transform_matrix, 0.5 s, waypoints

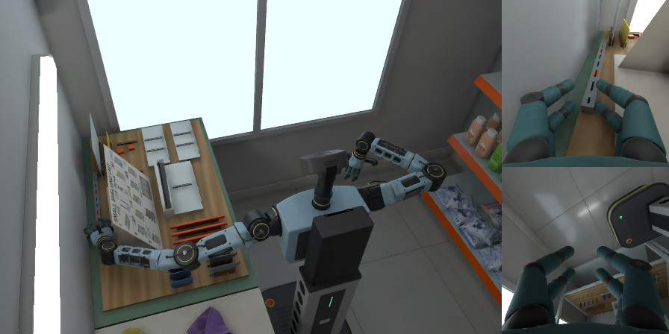R 356 -313 43, 6 12 -99, -87 50 1, 30, tips 19 -23 131, 19 24 131, -19 23 131, -19 -24 131. L 378 827 52, 92 21 -34, 22 -98 -1, 28, tips 19 22 131, 19 -22 131, -19 -23 131, -19 22 131. Base. Camera -866 581 1611, 65 -22 -73, -29 -96 2
right matrix: -0.492 -0.868 0.063 0.356 -0.860 0.496 0.121 -0.313 -0.136 0.005 -0.991 0.043; gripper: 0.030; thumb: 0.019 -0.023 0.131; index: 0.019 0.024 0.131; middle: -0.019 0.023 0.131; ring: -0.019 -0.024 0.131
left matrix: 0.333 0.220 0.917 0.378 0.070 -0.975 0.209 0.827 0.940 -0.006 -0.340 0.052; gripper: 0.028; thumb: 0.019 0.022 0.131; index: 0.019 -0.022 0.131; middle: -0.019 -0.023 0.131; ring: -0.019 0.022 0.131
base: 0.000 0.000 0.000

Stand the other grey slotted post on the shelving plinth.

right matrix: -0.492 -0.868 0.064 0.357 -0.860 0.496 0.122 -0.313 -0.137 0.005 -0.991 0.043; gripper: 0.031
left matrix: 0.333 0.220 0.917 0.388 0.069 -0.976 0.208 0.827 0.940 -0.006 -0.340 0.052; gripper: 0.022; thumb: 0.019 0.017 0.131; index: 0.019 -0.017 0.131; middle: -0.019 -0.017 0.131; ring: -0.019 0.017 0.131
